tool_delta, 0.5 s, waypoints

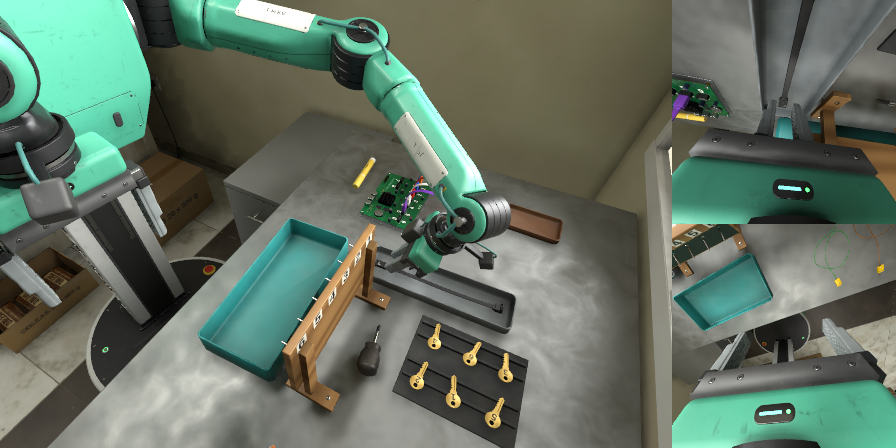R -248 306 247, 0 100 0, -63 0 -78, 110. L 114 565 442, -48 84 26, -46 1 -89, 23. Base. Camera 601, 0 72 69, 100 0 0

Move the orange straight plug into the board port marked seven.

R499500500500500500500 L465465421500533501500 B500500500
